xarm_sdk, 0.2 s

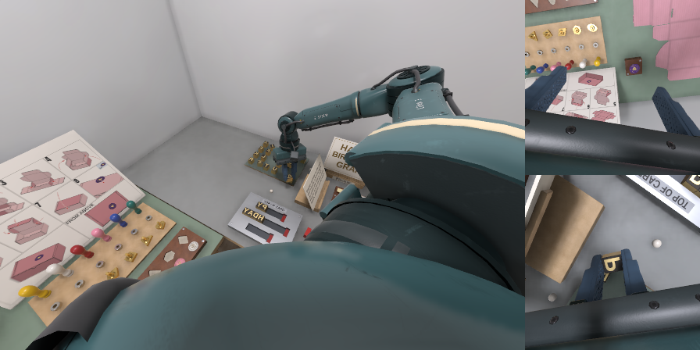R 353 -419 78, -24 11 -96, 41 91 0, 23. L 433 392 400, 0 0 -100, 0 100 0, 110. Base. Head -41 49. Camera 88 -51 593, 49 -43 -76, -66 -75 0
right.set_servo_cartesian([352.9, -419.5, 77.6, -179.7, -15.5, 155.5])
right.set_gripper_position(178)
left.set_servo_cartesian([432.9, 392.2, 400.0, 180.0, 0.0, -179.9])
left.set_gripper_position(850)
base.move(0.0, 0.0, 0.0)
head.move(-41.0, 49.0)

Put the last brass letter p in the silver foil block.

right.set_servo_cartesian([332.7, -360.8, 77.0, -179.9, -15.7, 175.2])
right.set_gripper_position(1)
left.set_servo_cartesian([432.9, 392.2, 400.2, 180.0, 0.0, -179.9])
